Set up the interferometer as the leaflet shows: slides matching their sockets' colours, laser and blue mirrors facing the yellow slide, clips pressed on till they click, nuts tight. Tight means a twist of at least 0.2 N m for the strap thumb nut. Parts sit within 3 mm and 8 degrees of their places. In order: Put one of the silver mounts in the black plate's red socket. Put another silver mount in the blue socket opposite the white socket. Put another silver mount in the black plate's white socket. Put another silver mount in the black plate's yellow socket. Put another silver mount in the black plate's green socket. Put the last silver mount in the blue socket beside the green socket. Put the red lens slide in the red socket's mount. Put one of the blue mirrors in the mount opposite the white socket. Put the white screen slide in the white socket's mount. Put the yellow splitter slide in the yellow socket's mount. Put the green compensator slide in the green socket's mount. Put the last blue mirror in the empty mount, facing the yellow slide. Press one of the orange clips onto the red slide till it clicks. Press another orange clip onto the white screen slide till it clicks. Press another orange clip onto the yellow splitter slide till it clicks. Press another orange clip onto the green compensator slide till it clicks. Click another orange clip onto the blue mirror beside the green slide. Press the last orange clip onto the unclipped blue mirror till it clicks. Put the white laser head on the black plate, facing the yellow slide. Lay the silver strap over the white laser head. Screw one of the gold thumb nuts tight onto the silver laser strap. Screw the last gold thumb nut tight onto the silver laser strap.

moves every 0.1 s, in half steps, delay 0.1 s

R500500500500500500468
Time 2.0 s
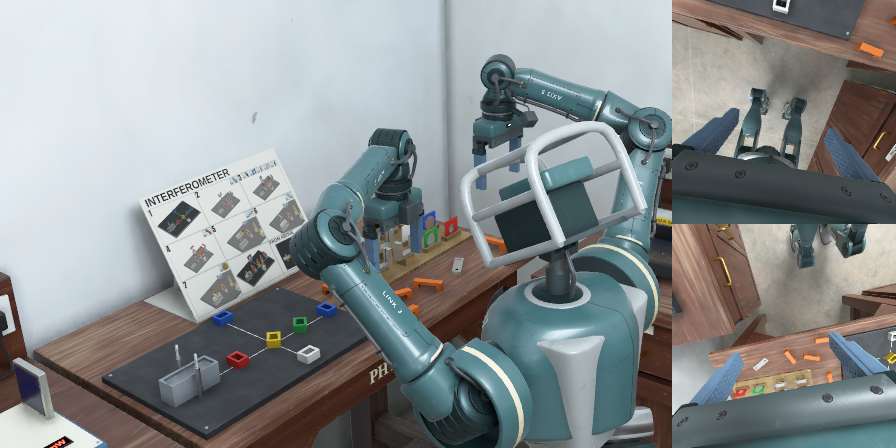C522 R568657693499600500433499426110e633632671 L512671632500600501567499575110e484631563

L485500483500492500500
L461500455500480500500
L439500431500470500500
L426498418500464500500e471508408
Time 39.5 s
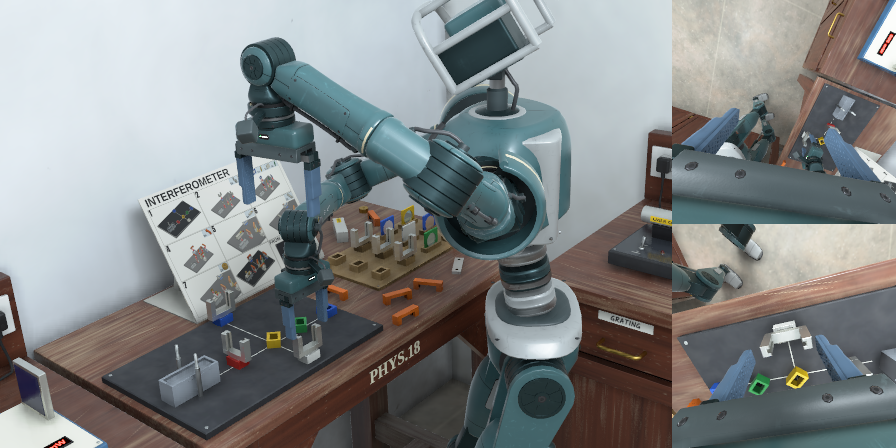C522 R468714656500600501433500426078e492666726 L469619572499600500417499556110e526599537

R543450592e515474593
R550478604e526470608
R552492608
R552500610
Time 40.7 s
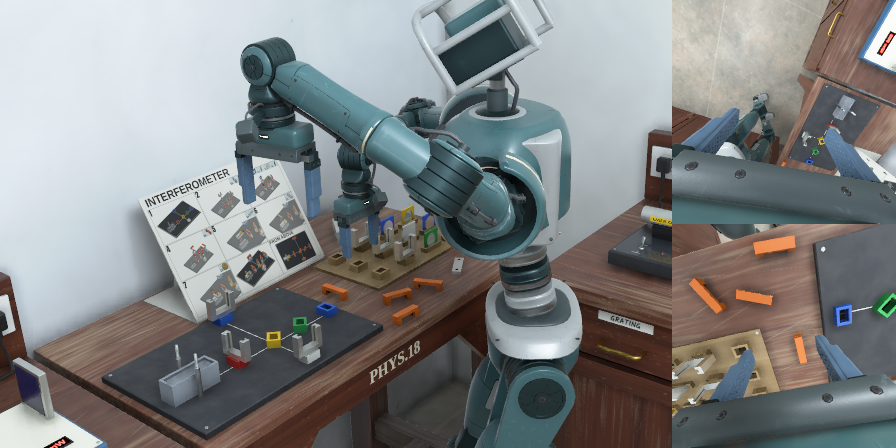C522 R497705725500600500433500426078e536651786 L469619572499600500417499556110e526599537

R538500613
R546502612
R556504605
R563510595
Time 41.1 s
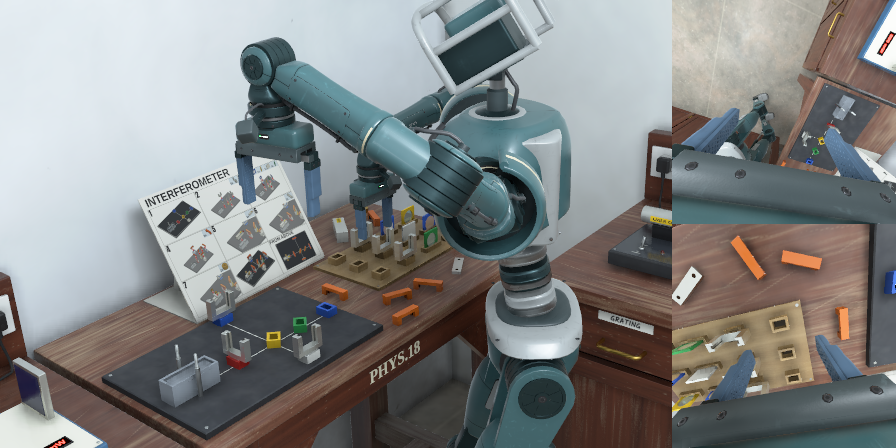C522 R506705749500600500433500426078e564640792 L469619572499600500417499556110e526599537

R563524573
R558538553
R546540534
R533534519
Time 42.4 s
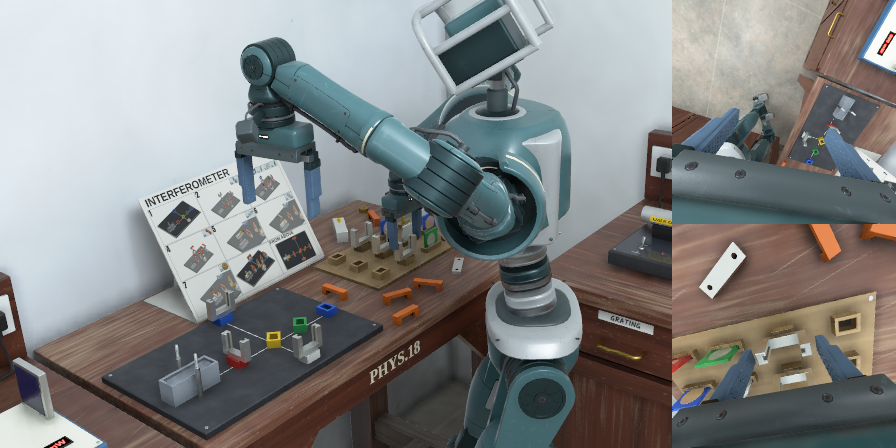C522 R522722765500600500433500426078e582628789 L468619572499600500417499556110e526599537

hold
hold
R500500500
R500500500500500500460
R500500500500500500460
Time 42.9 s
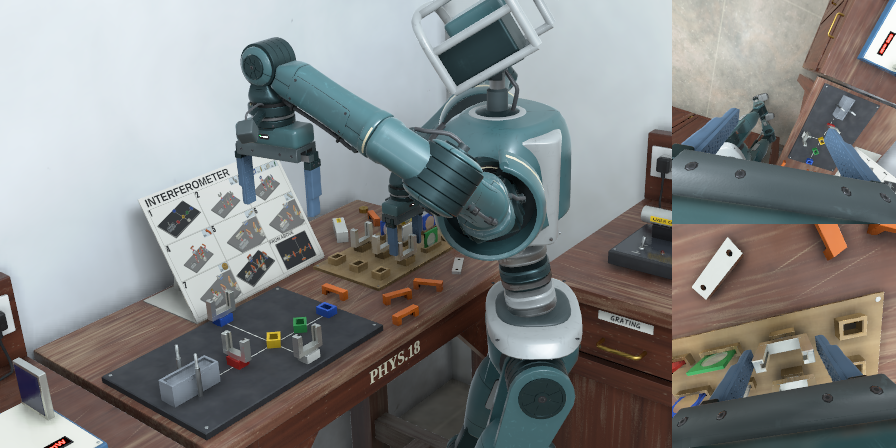C522 R522725765500600500432500426078e580629790 L469619572499600500417499556110e526599537

R500500500500500500460
R500500500500500500460
R500500500500500500490
R500500500500500500490
R500500500500500500490
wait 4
R492466497500498500500
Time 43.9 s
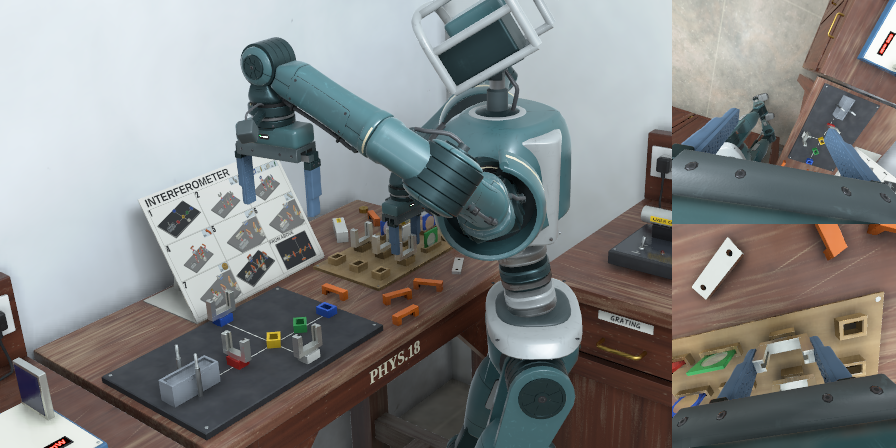C522 R522725765500600500432500426065e580629790 L469619572499600500417499556110e526599537

R481432493500494500500
R454416472500488502500
R437422453500482500500
R427448428500478500500
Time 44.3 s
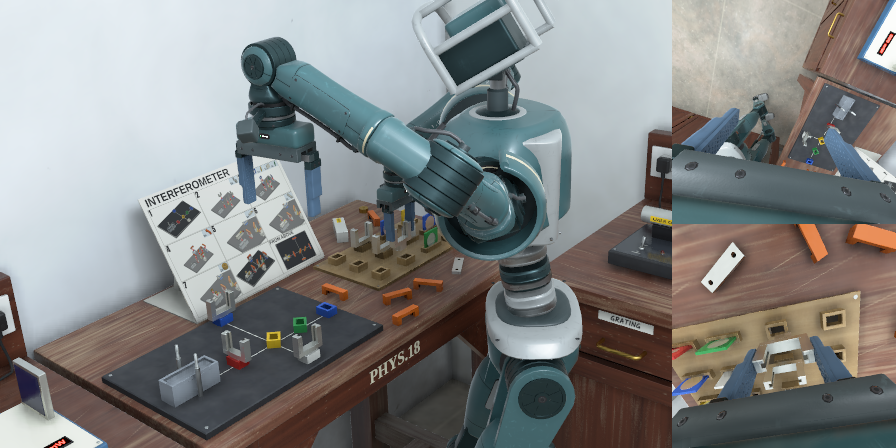C522 R518713762500600500436500423065e581628790 L469619572499600500417499556110e526599537

R427476408500478500500
R430492394500478500500
R434498393500478500500e365566484
R436500391500478500500
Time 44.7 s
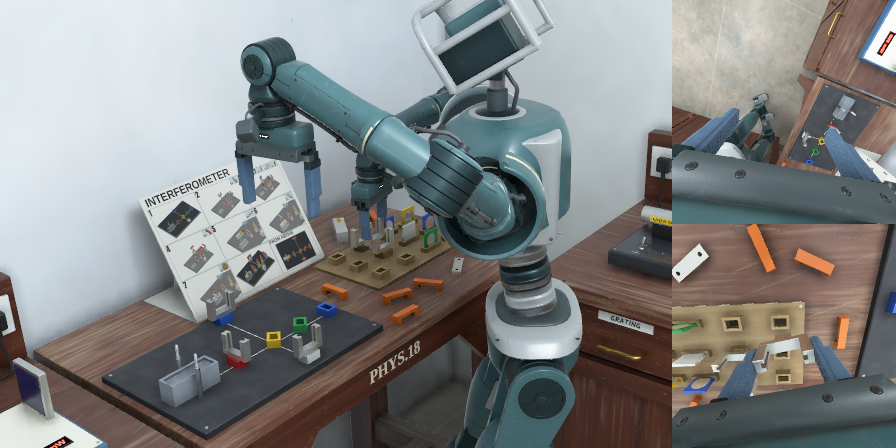C522 R502706744500600500449501414065e559643792 L469619572499600500417499556110e526599537

R434498393500478502500
R432500395498478500500
R428500396498478500500
R425500398500478502500
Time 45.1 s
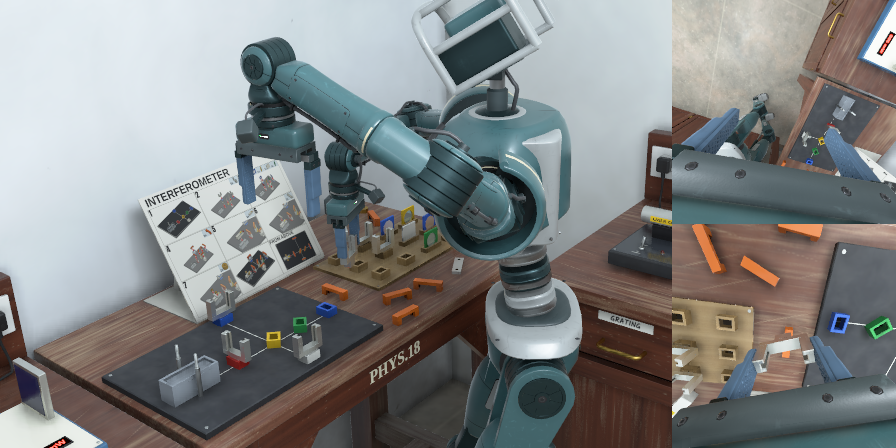C522 R487706721501600501464501407065e530654783 L469619572499600500417499556110e526599537

R423500400500478502500
R423498400498478500500
R423498400498478500500
R425502400500478502500
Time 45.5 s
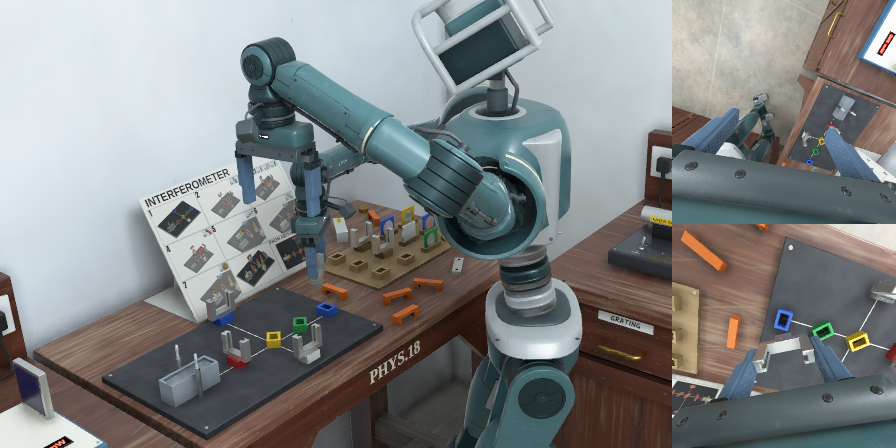C522 R470705700501600501480501402065e507659764 L469619572499600500417499556110e526599537

R425506402500478502500
R434522415498480502500
R447538432498482502500
R463544453500486502500
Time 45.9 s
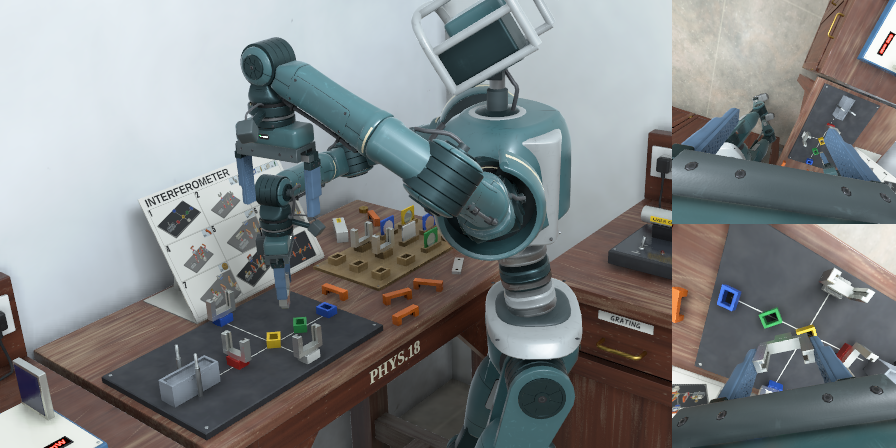C522 R454707679501600501496501400065e494658742 L468619572499600500417499556110e526599537

R476540470500490502500
R487524487
hold
hold
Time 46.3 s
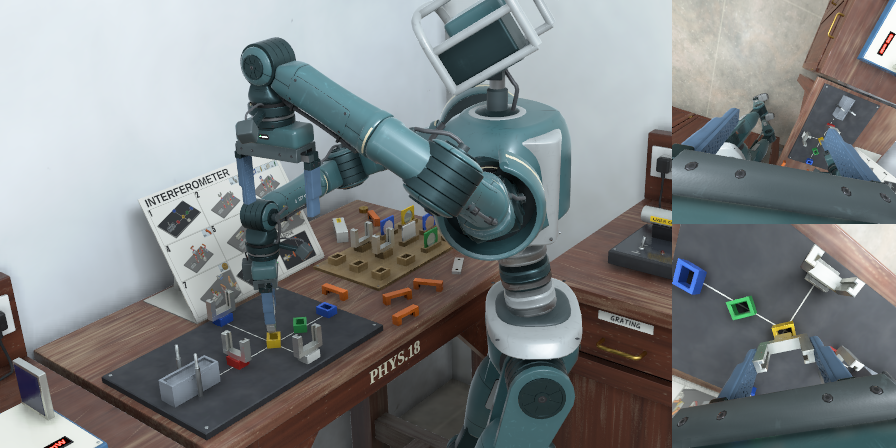C522 R448715672501600501504501400065e491660733 L468619572499600500417499556110e526599537

hold
hold
R502504500
R504508498
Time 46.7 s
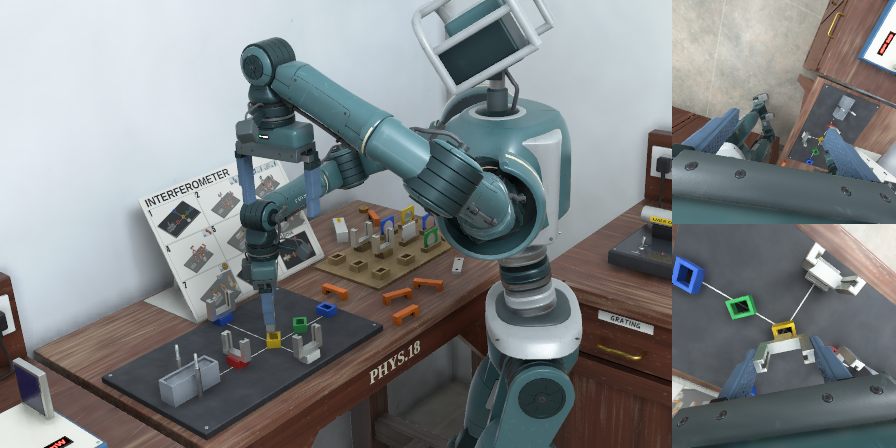C522 R448715672500600501504501400065e491660733 L469619572499600500417499556110e526599537

R504510498
R502508498
R502508500
R500508500
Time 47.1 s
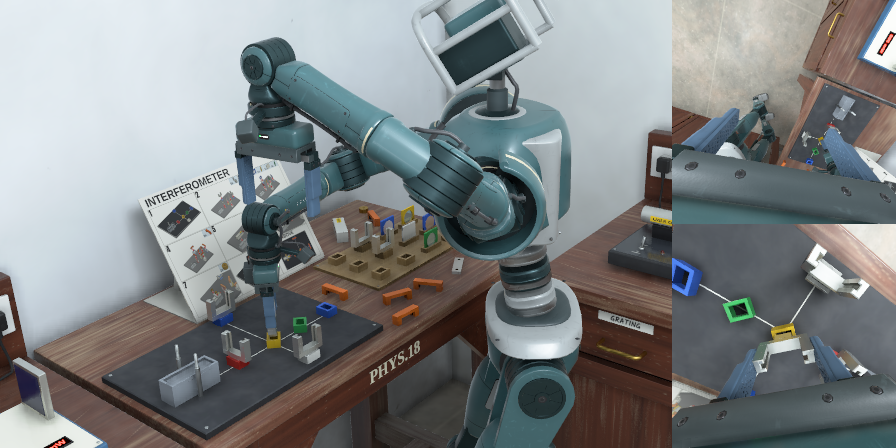C522 R449717672500600501504501400065e492661733 L469619572499600500417499556110e526599537

R500510500
R500510500500498500500
R500508500
R500508500
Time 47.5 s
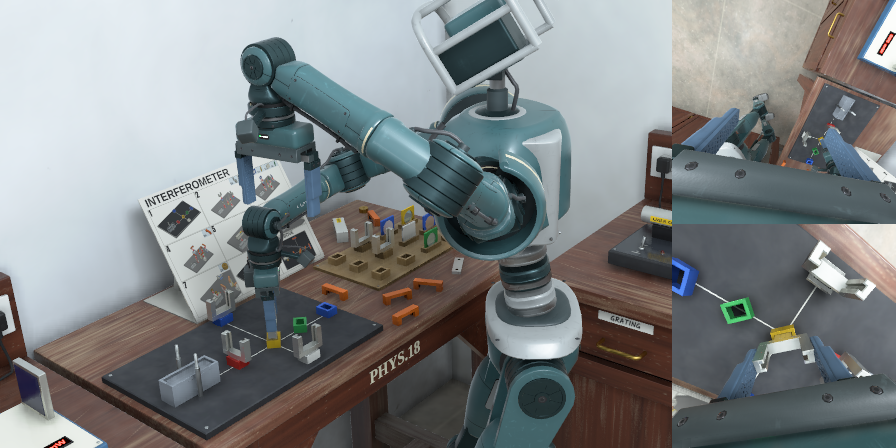C522 R449719672500600501505501400065e492662733 L469619572499600500417499556110e526599537

R500510500
R500510500
R500508500
R500508500
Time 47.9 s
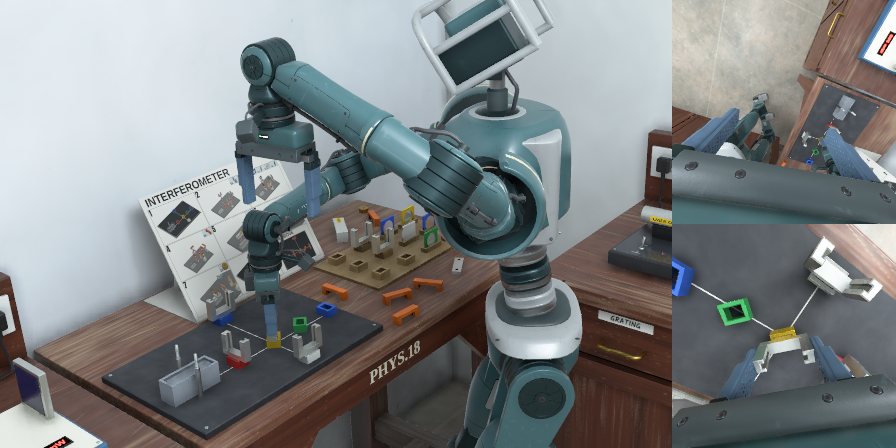C522 R449721672500600501505501400065e492663732 L469619572499600500417499556110e526599537

R500508500
hold
hold
R500502500500500500513
hold
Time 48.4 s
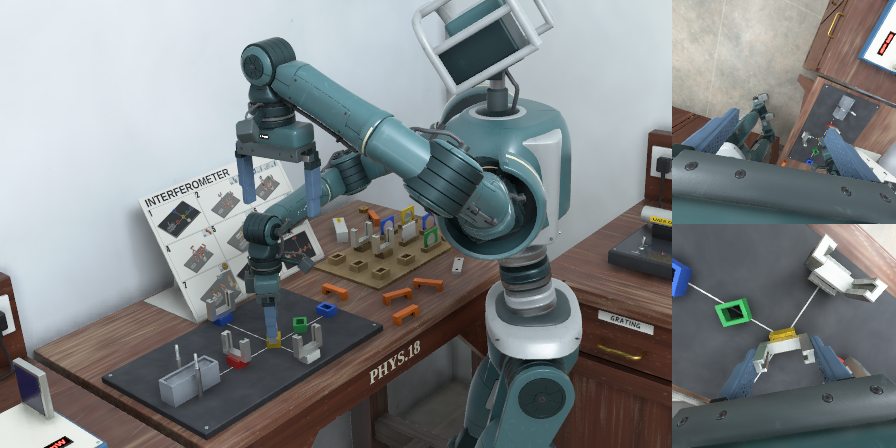C522 R449722672500600501505501400065e492664732 L469619572499600500417499556110e526599537

hold
hold
hold
hold
R502466504500502500500
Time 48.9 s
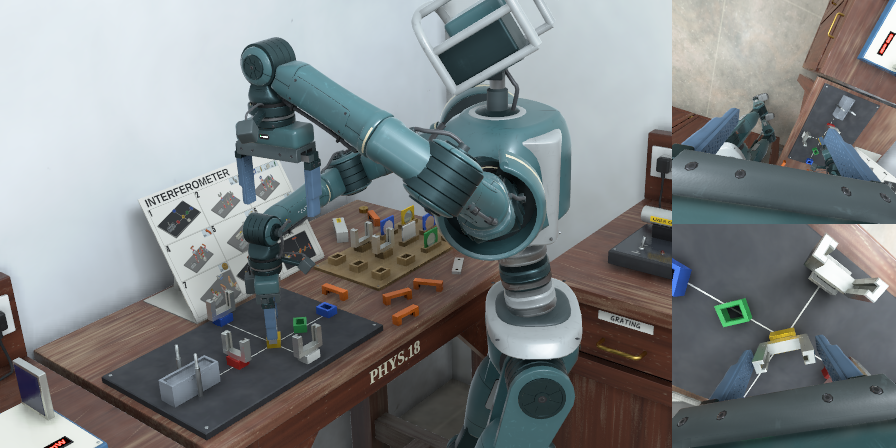C522 R449723672500600501505501400078e492664732 L469619572499600500417499556110e526599537

R507434513500504500500
R525430546498510500500
R542448579500518500500
R555470600500522500500
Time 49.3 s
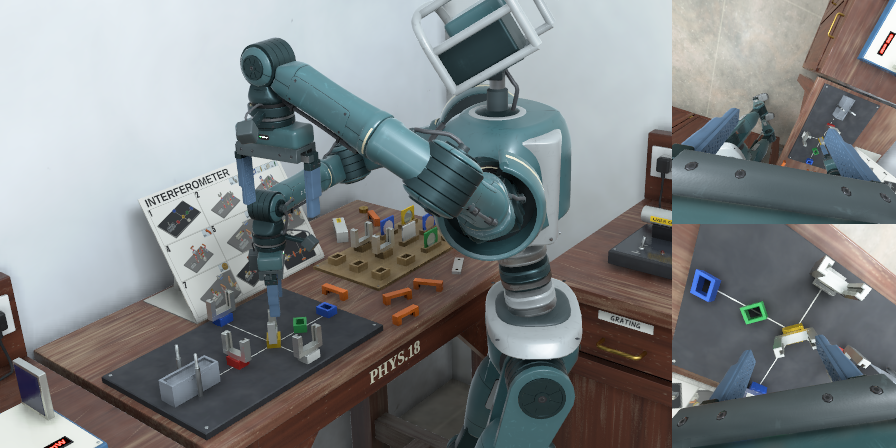C522 R452711678500600500499500400078e493659739 L468619572499600500417499556110e526599537

R560488607500524498500
R562500609500524498500
R560502609500522498500
R562502611500522498500
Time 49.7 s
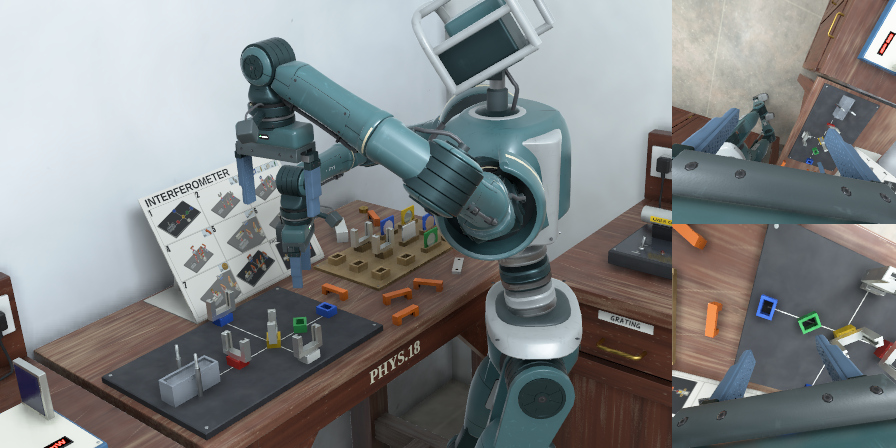C522 R466708701499600500482500402078e505658761 L469619572499600500417499556110e526599537

R562502611500524498500
R562502609500524498500
R560500609500522498500
R560500609500522498500
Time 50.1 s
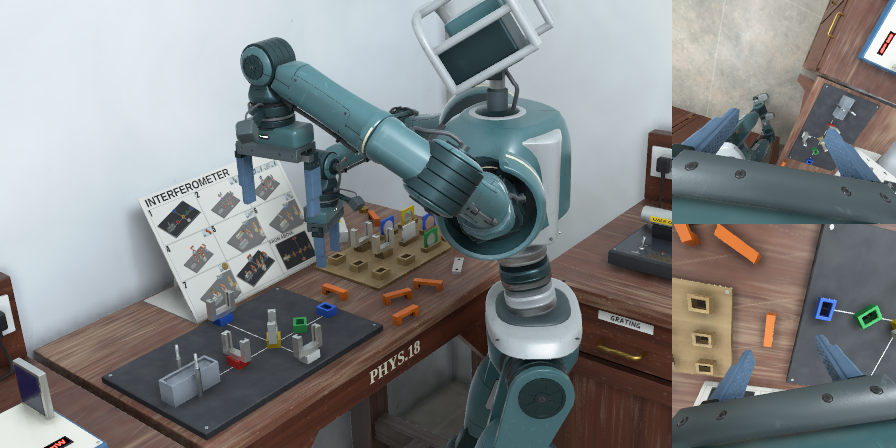C522 R479708724500600500465500406078e525655780 L469619572499600500417499556110e526599537

R560500609500522500500
R560502607502522500500
R560502607502522498500
R560500609500522498500
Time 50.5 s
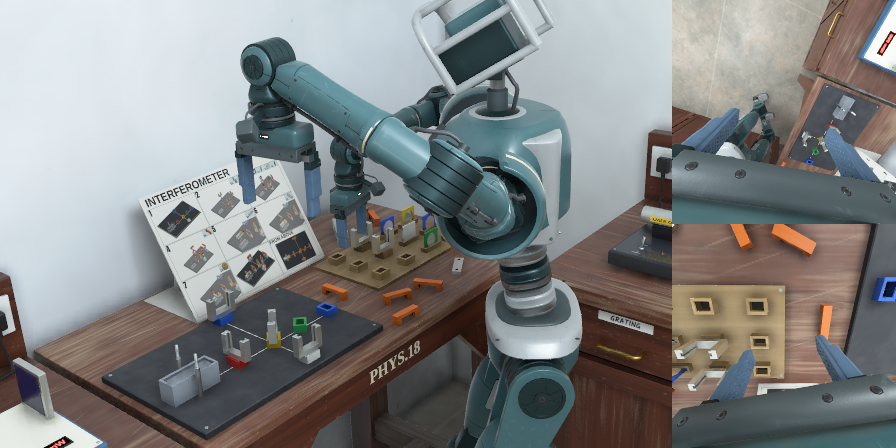C522 R493709748500600500450500413078e551646791 L469619572499600500417499556110e526599537

R558502607500522500500
R551512594500520500500
R544522580500518500500
R534528559500514498500
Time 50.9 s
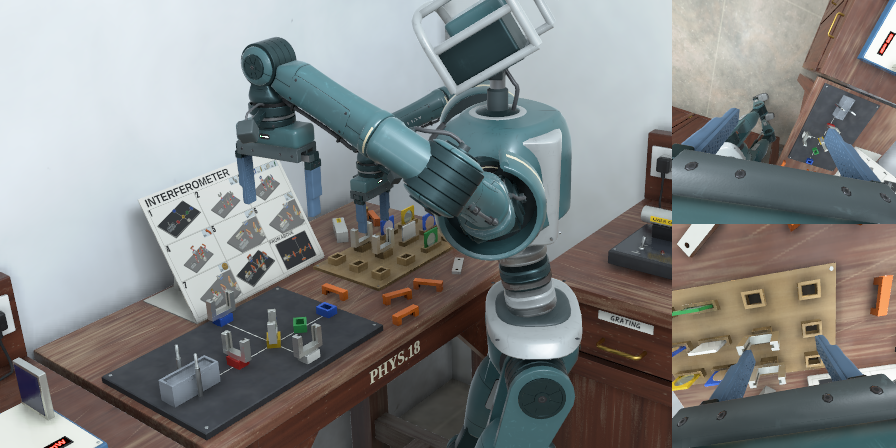C522 R505710769500600499437499422078e573634792 L469619572499600500417499556110e526599537

R523526542502510498500
R512516521
R504506506
hold
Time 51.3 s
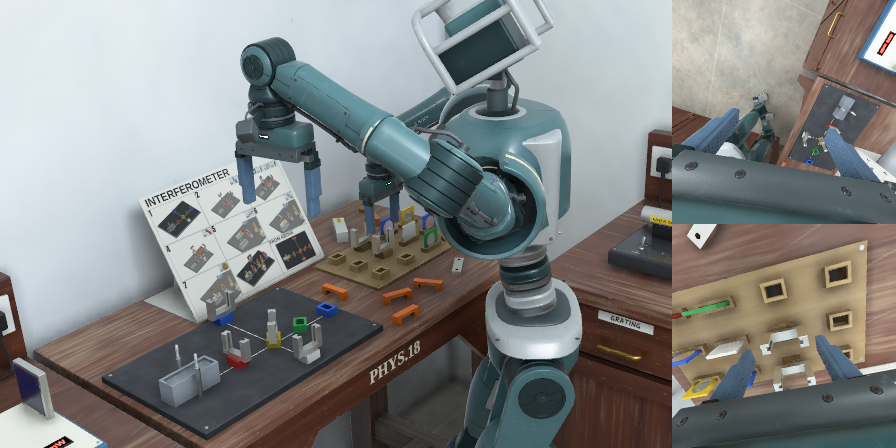C522 R510715776500600500432500426078e578631791 L469619572499600500417499556110e526599537

hold
R498522500
R498544500
R498546500500500502500
R498536500
